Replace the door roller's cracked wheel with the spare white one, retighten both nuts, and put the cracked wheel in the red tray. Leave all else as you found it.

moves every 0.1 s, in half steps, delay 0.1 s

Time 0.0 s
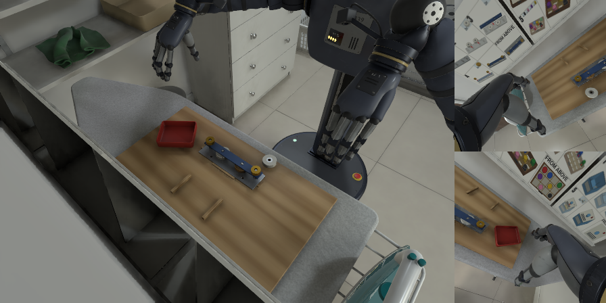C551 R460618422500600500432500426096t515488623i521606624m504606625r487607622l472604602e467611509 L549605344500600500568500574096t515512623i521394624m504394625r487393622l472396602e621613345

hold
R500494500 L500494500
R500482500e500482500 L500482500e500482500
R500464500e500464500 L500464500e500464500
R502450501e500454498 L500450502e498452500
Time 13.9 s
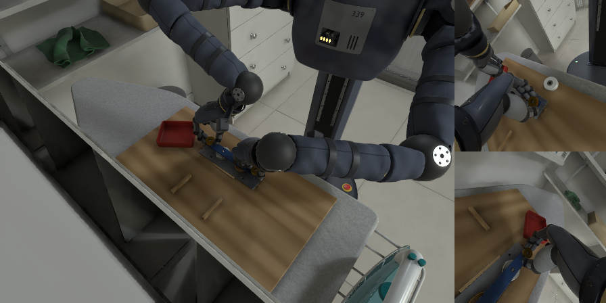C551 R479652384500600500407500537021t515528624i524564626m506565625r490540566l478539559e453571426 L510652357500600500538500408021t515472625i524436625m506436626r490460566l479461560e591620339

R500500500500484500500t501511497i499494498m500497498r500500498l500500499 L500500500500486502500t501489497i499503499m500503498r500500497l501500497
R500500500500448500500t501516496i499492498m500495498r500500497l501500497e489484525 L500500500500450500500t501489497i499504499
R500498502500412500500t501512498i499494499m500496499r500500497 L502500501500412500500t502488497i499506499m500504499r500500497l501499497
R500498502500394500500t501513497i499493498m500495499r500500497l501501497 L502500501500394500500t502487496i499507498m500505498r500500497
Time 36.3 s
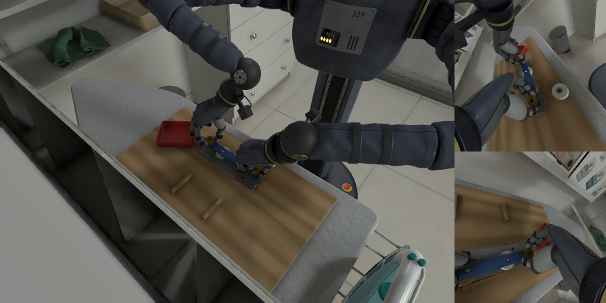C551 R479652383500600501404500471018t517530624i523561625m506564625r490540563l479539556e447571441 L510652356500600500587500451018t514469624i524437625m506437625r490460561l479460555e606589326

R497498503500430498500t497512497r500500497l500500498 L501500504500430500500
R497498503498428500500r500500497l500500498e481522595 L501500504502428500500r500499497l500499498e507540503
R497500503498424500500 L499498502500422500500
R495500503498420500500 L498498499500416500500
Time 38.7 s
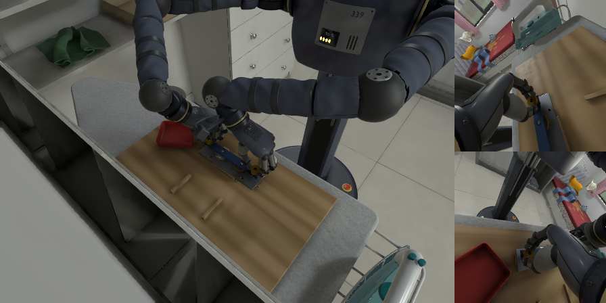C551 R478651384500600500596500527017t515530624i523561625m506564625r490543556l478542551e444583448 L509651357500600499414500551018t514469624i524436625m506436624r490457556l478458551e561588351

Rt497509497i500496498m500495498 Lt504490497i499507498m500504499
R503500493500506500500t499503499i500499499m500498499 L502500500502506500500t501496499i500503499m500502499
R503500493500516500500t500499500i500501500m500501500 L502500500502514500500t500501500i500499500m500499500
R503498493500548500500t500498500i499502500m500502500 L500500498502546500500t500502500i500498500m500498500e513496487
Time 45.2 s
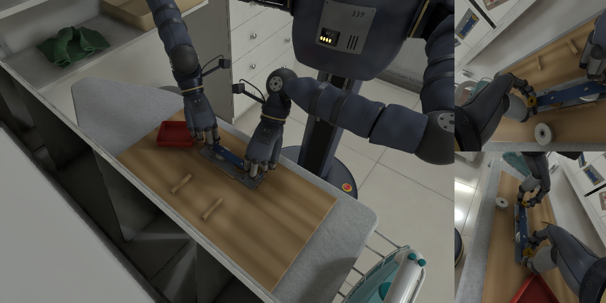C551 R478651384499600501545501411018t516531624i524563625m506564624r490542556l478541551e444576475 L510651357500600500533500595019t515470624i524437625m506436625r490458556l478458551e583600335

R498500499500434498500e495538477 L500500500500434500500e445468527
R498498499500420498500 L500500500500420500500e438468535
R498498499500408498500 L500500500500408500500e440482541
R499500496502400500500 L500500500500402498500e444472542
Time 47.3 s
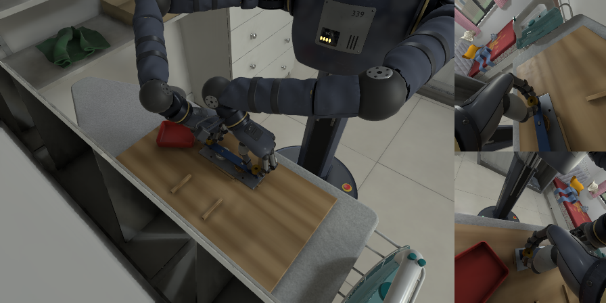C551 R478651383500600500596500527018t515530624i524563625m506564625r490543556l478542551e445582447 L509651357500600500414500551019t514470624i524437625m506436625r490457556l478458551e562587350

R500500500500548500500t500498500i500502500m500502500 L502498500500548500500t500502500i500498500m500498500e515500484
R500500500500584500500t500497500i500503500m500503500 L500498500500584500500t500503500i500497500m500497500e530508470
R500500502500606500500t500496500i500504500m500504500 L502500501502604500500t499504500i500496500m500496500e544512459
R500500502498608500500 L502500501500608500500t500505500i500495500m500496500r500501502l500501501e553510455
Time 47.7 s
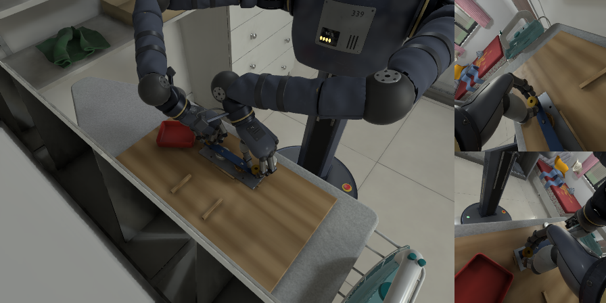C551 R478651383500600501599501483024t515527624i524566625m506567625r490543556l478542551e443581460 L509651357500600500444500583025t514473624i524434625m506433625r490457556l478458551e567588345

R502498501498598500500t500497500m500502500r500499501l500499501 L502498500500598500500r500502506l500502505
R502498500498586500500i500502500m500502500r500499502l500500503 L502498500500584500500r500501504l500501504
R502500500500578500500t500498500r500498506l500499504 L502502500500576500500i500499500m500499500r500501507l500501503
R500500502500572500500r500499504l501498506e505484532 L502502500500570502500l501502503e552492467
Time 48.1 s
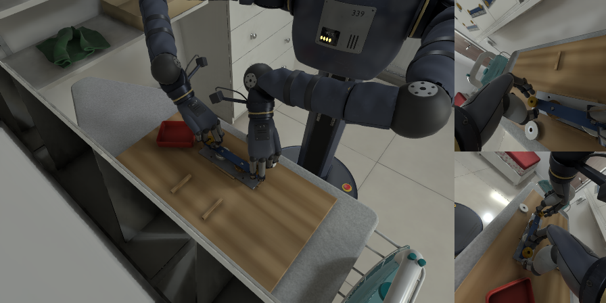C551 R478651384499600501570501429030t515524624i524569625m506570625r490542557l478542552e443580472 L510651357500600500502500600033t514477624i524430625m506430625r490459560l478460555e575587338

R502498501500566500500i500501500r500497504 L502500500500566502500r500501504l501501503
R502498500500562500500r500498503l500500502e502486510 L502498500500562500500t501500500r500500502
R502500500500564500500r500499503l500500502 L501498498500562500500l500500502
R500500500500566500500 L500500500500564500500
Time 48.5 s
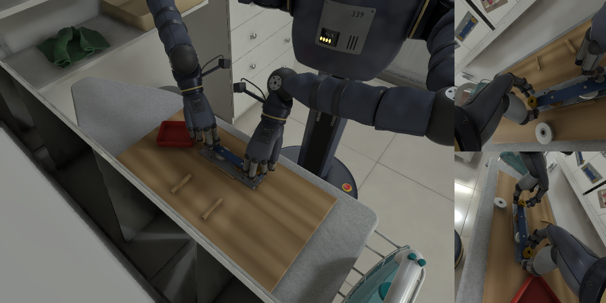C551 R478651384500600501528501404033t515523624i524571625m506571625r490539562l478540558e444577477 L510651357500600500550500587033t515477624i524429625m506429625r490460565l479461558e586584332

R500500500498568500500l501499502 L500502500500566500500l500500501
R500500498499574502500r500501501 L501500498502574500500e557486480
R501500498500584502500r500501501 L501500498502584500500
R501498496500590500500r500501501 L501500498502588501500
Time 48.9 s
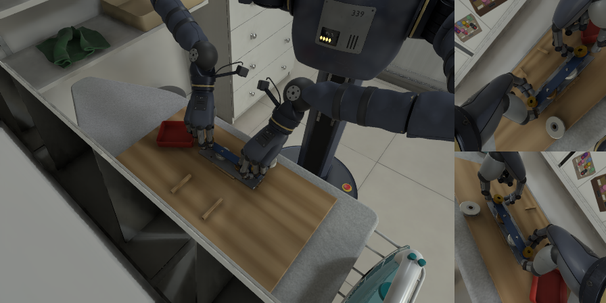C551 R478651384500600501471500404033t515523624i524571625m506571625r490540565l479539560e443579471 L510651357501600500590499544033t515477624i524429625m506429625r490460566l479461559e600581327

R501500498500580500500e499500416 L501502498502578501500e532474495
R500500500500568502500r500500501 L500498498502566501500
R498500500500562502500 L498498499500560500500
R500500500502562500500 L498498499500560500500
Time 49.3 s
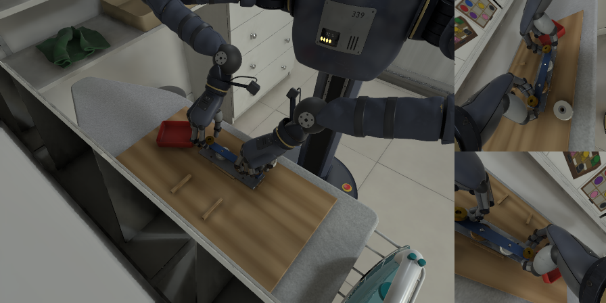C551 R479651383500600500429500430033t515523624i524571625m506571625r490540566l479539560e443580458 L510651357500600500600500496033t515477624i524429625m506429625r490460566l479461559e604577326

R500502500502562500500e514504427 L500500498500560500500
R500502500502560501500 L500500498500560502500
R502500500502562501500 L500500500500564502500e498598500
R502500500502576500500e521504431 L500500500500578500500e482616510
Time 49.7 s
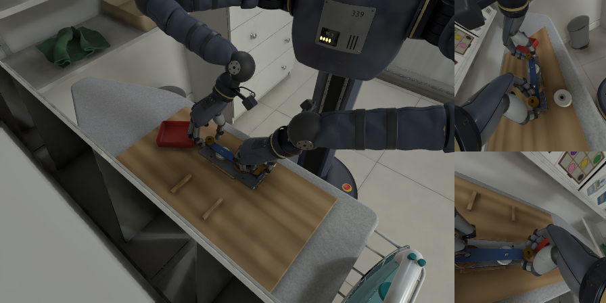C551 R479651384500600500404500474033t515523624i524571625m506571625r490540566l479539560e446582441 L510651357500600499586500449033t515477624i524429625m506429625r490460566l479461559e604587326

R500502500502590500500e529476423 L501502498500590498500
R500500498500568500500e526466443 L500500500502568500500
R500498498500530502500 L499500502502532500500
R500498502
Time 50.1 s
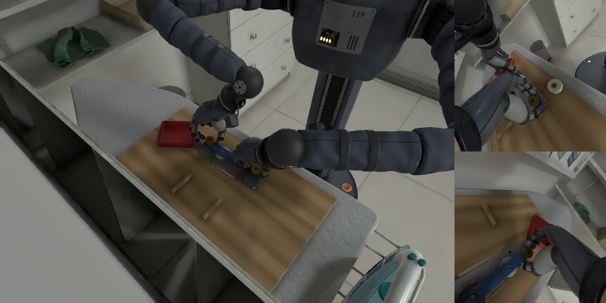C551 R479651383500600500403500524033t515523624i524571625m506571625r490540566l479539560e451578430 L510651356500600501550501414033t515477624i524429625m506429625r490460566l479461559e597598329

L501498504498500500500
hold
hold
L500500498
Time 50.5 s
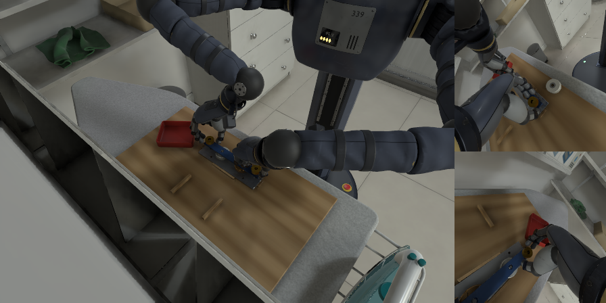C551 R479651384500600500403499525033t515523624i524571625m506571625r490540566l479539560e451578430 L510651357500600500549500413033t515477624i524429625m506429625r490460566l479461559e597598329

hold
R500498502
hold
R500498502
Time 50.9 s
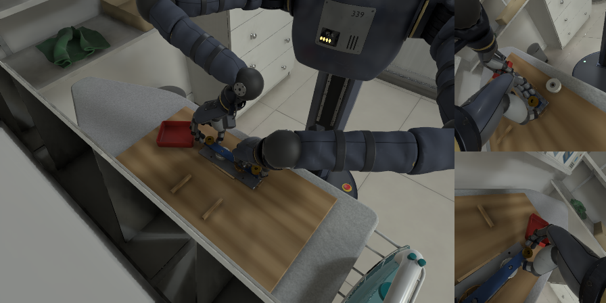C551 R479651384500600500403500525033t515523624i524571625m506571625r490540566l479539560e451578430 L510651357500600500549500413033t515477624i524429625m506429625r490460566l479461559e597598329

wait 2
R500500500500498500500t500502500i500498500m500498500 L500500500500498500500t500498500i500502500m500502500
R500500500500496500500t500504500i500491500m500496500 L500500500500496500500t500491500i500505500m500505500
R500500500500496500500t500504500i500496500m500496500 L500500500500496500500i500505500
R500500500500496500500t500504500i500495500m500496500 L500500500500496500500t500497500i500505500m500505500
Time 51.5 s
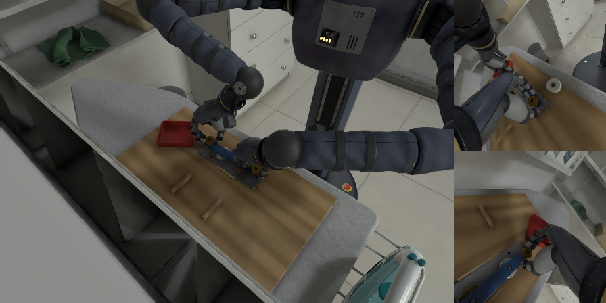C551 R479651384500600500403500523025t515526624i524565625m506567625r490540566l479539560e450578431 L510651357500600500551500414023t515471624i524433625m506433625r490460566l479461559e597598329

R500500500500492500500t500504500i500497500m500496500 L500500500500494500500t500502500i500505500m500505500
R500500502500486500500m500496500 L500500502500486500500t500498500i500501500m500501500
R500500502500458498500t500501500i499499500m499500500 L502500500500456500500t500493498i499502499m500501499r500500498l500499499
R500500502500428498500t500506498i499497499m500499499r500500499l500500498 L502500500498428500500r500500497l501500497e547466483
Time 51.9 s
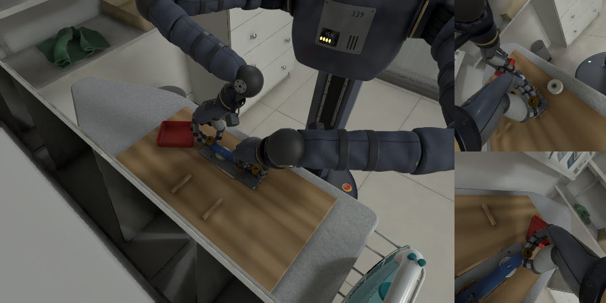C551 R478651384500600500401500514021t515528625i524564626m506564625r490540566l479539560e450577431 L509651357500600500559500419021t515472624i524435626m506436625r490460566l479461559e598597329

R502498501500418500500t500511497i499495498m500497498r500500497l500500497 L502498501500418500500t501494499i499504499m500502499l501499497
R502498501500422500500t501513496i499493498m500495498e481482566 L501498504500422500500t502494499i499506499m500503499r500500497
R500500502500426500500t500511497r500500497l501500497 L500498502500426502500t503493499m500504499r500500497l500500498e519480495
R500498502498428500500t500511497i499491497m500494498r500500497 L500498502500428500500t503491498i499506498l500500498
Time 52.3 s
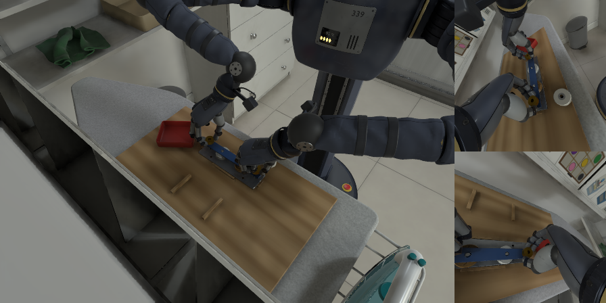C551 R479651384500600501412500452018t516531624i524564625m506563624r490540563l479539557e445574447 L510651357500600499595500470019t514470624i523436626m506437625r490460562l479460556e607589326

R500498500498428500500r500500497l501501498 L500500502500426500500t503489497m500504499r500500497l500500498
R500500502500426498500r500500497l500500498 L501500504500426500500t504487497i499507498m500505498l500499498
R500498502500420498500i498493498m500496498r500500497l500500498 L499498502500420500500t504486496r500499497l500499498
R500500502500412498500t500510497l500500498 L499498502500412500500l500499498
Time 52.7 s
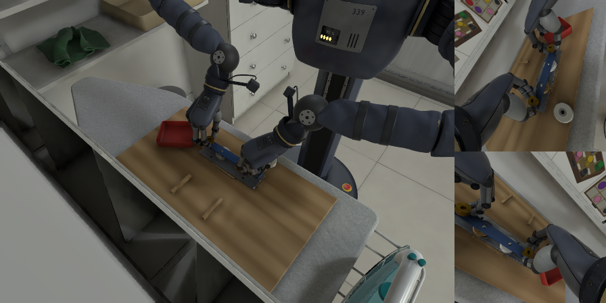C551 R479651384500600501451501413018t515530624i524563625m506563624r491540559l479540554e443574465 L510651357500600500597500524018t514470624i523436625m506438625r491459558l479460553e605591326

R500500502500414498500t500511497m500495498r499501498l500501498e506490568 L499498502498412500500i499508498r499499498e442520516
R500500502500424498500i499492498m500495499 L497498503498422500500l500499499
R500498500500434498500l500501499e507476519 L499498502500432500500
R500500500500438498500r500501499l500501499 L498498500500438498500i499507498r500499499l500499499
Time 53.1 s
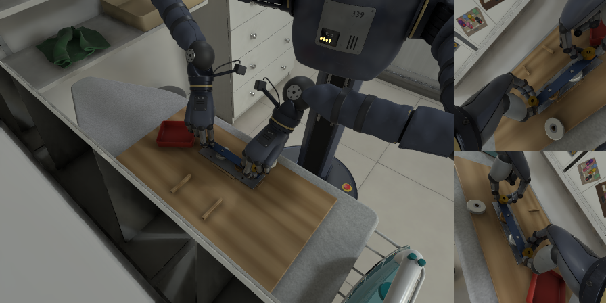C551 R479651384500600501506501400018t515530624i524563625m506563625r490540557l479541552e444571474 L510651357499600500568500573018t513470624i523436625m506438624r490459557l478459551e595595329

R500500500498442500500t501507499i499495499m500497499e501484498 L499500502500440498500e444508523
R498500500498444500500t501507498r500501499l500501499e498508500 L499500502500442498500
R498500500500446500500t501508498r500502499e495530497 L499498502500446498500
R500500500500444500500e493540497 L499500502500444498500e453502526
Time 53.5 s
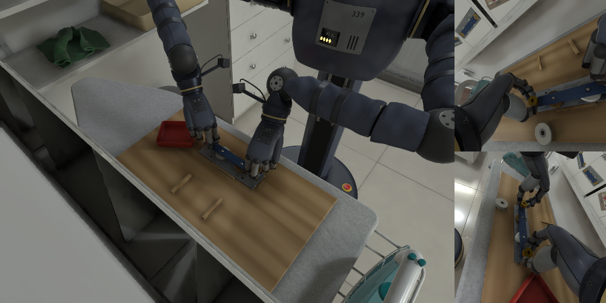C551 R478651384500600501545501411018t516530624i524563625m506563624r490542556l478542551e444572474 L510651357499600500533500594018t513470624i524436625m506437625r490458556l478458551e585597334

R500500500500434500500e492548485 L497500503501434498500e441476530
R500500500500420498500e493552471 L497498503500422498500t506486496r500499500e436464536
R500500500500410498500 L498498500500410498500e440490541
R500500500500400498500t499510497i499494498m500496499 L498500500501400498500e441490545
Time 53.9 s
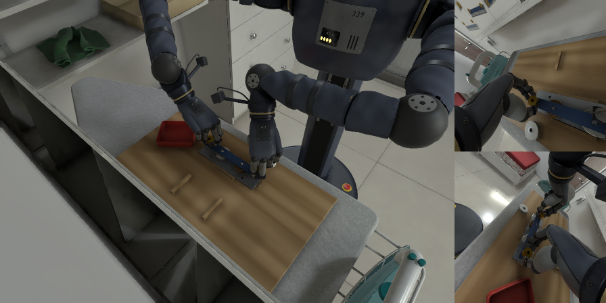C551 R478651384500600501581500441018t516530624i524563625m506563624r490543556l478542551e443579471 L510651357499600500487500599018t514469624i524436625m506437625r490457556l478458551e576593339

R500500500500394500500t499508498m500497499 L498500500501394498500e441470547
R500500500500392500500i499495498 L498498499500392498500e447458545
R500500500500412500500t500509498i499494499m500496499 L498498499500410498500e461474536
R500500498500454500500t501508498i500495499m500497499 L500498498501450498500
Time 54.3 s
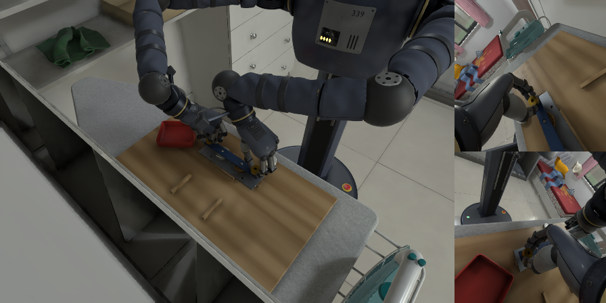C551 R478651384500600500598500518018t514530624i524563625m506563625r490543556l478542551e444582450 L509651357499600499419500559018t514469624i523436625m506437624r490457556l478458551e562588349

R500500500500486500500
Rt500508498
hold
R500500500500502502500t500506499i499497499m500498499 L500500498500502500500t504490498i499506499m500503499
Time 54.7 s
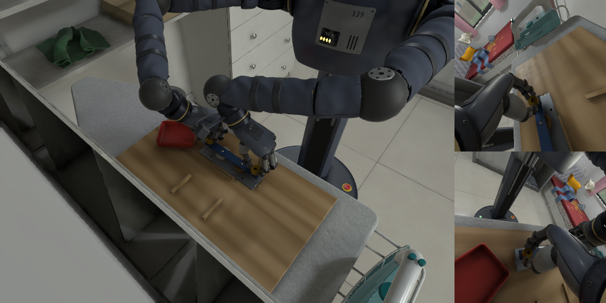C551 R478651384501600500597500524018t515530624i524563625m506563625r490543556l478542551e444582448 L509651357500600500415500553018t514470624i523436625m506437624r490457556l478458551e562588350

R500500498500506502500t500502500i500499500m500499500 L500500498500506500500t501497500i500502500m500501500
R500500498500520500500t500499500i500501500m500501500 L500500498502520500500t500501500i500499500m500499500
R498502500500554500500t500498500i500502500m500502500 L500500500501554498500t500502500i500498500m500498500e517496484
R498502500500588500500t500497500i500503500m500504500 L502500500501588498500t500503500i500497500m500496500e530508470
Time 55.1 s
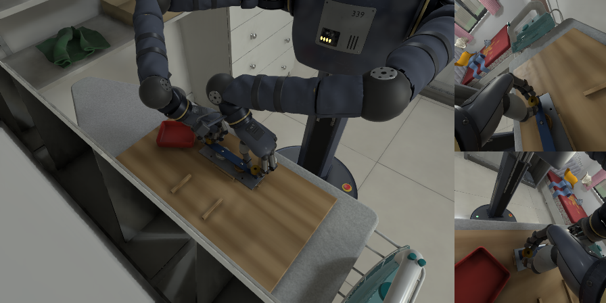C551 R478651384500600500600500506022t515528624i525565626m506565625r490543556l478542551e444582453 L509651357500600500427500568022t514472624i524434626m506436625r490457556l478458551e563587348

R500500502500602500500t500496500i500505500m500505500 L502500501502602500500t500504500i500495500m500495500e546518458
R500498502498602500500t500496500i499507500m500506500r500499502l500499501 L503500503500602500500t501505499m500494500r500500503l500501501e555512454
R502498501498594500500i499505500m500503500r500498506l501498505 L502500501500594500500t501504500r500501504l501502505
R502498500498586500500i499502500r500499505l500498504 L502498500500584500500r500502507l500502504
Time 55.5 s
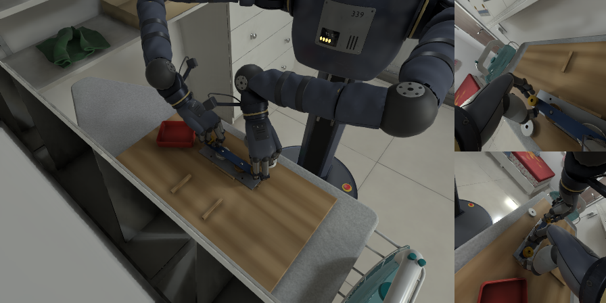C551 R478651384499600501578501438032t514524624i524572626m506571625r490542558l478541552e443581471 L510651357500600500491500600032t515477624i524430626m506429625r490457559l478459552e574588340

R500500500500580500500r500499503l501498506 L500500500500576500500r500501504l501502506
R500500500500574500500t501499500r500498503 L502500500500572500500r500500503
R502498500500568498500r500498503l501500504e504508524 L502500500500568500500r500500502l501500504
R504500499500568500500t500499500r500499503l500500502 L502500500500566502500l500500502
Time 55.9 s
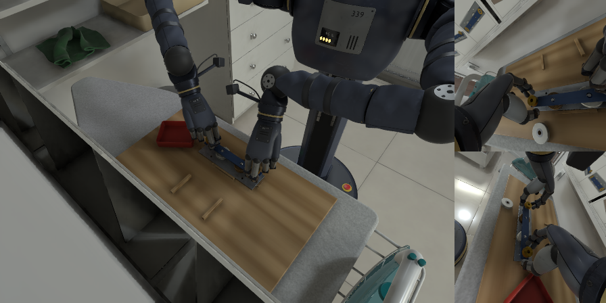C551 R478651384500600501535501406033t515523624i524572626m506571625r490539563l479539558e444580478 L510651357501600500544500590034t515478625i524429626m506429625r490459564l479461558e585585333

R502500501500570500500 L500500500500568502500r500501502
R500500500498570500500r500501501 L500498498500570500500
R500500498500574502500r500501501 L501500498502574500500
R500500498500584502500 L501500498502582500500
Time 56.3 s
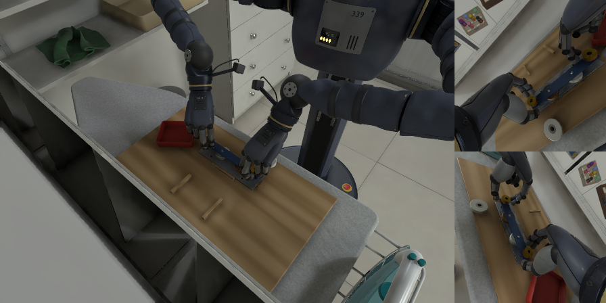C551 R479651384500600501491501400034t515523624i523572626m506571625r490540565l479539560e444582478 L510651357500600499579500561034t515478625i524429626m506429625r490459565l479461560e593583329

R499498496500590500500 L501502498502586500500e552478486
R501498498498582500500 L501500498502580501500
R502500500500572502500 L500498498502570501500
R500502500502566501500 L500500498500564500500
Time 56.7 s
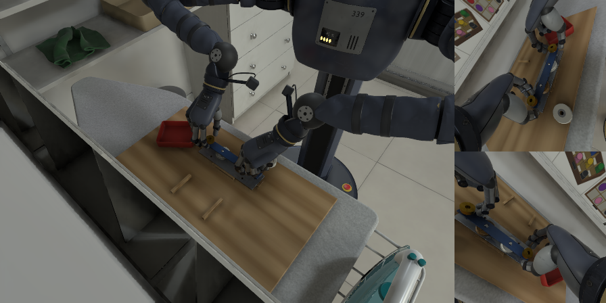C551 R479651384500600499436500423034t515523624i523572626m506571625r490540566l479539560e443584466 L510651357500600500600500506034t515478625i524429626m506429625r490460566l479461560e604580326

R498502499502564501500 L498500499500562500500
R500502500502562501500 L498500499500562500500
R502500500502562500500e513508431 L498498499500562502500e505568497
R502500500502570500500e516498426 L500500500502570501500e500606502
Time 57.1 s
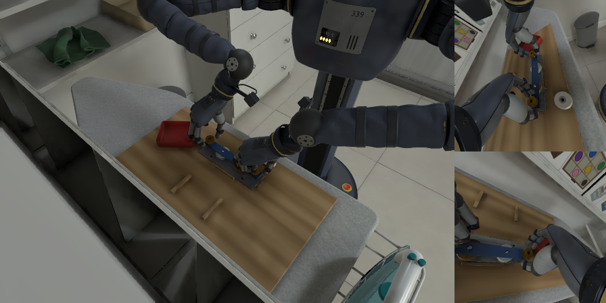C551 R479651384500600500406500466034t515523624i523572626m506571625r490540566l479539560e445587447 L509651357500600499590500456034t515478625i524429626m506429625r490460566l479461560e605584326

R500500498502582500500e522476419 L503502497502582500500e476598512
R500500498502574501500 L502500500500576500500
R500500500502542501500e515472458 L499500502500544502500e476518510
R500500502502514500500
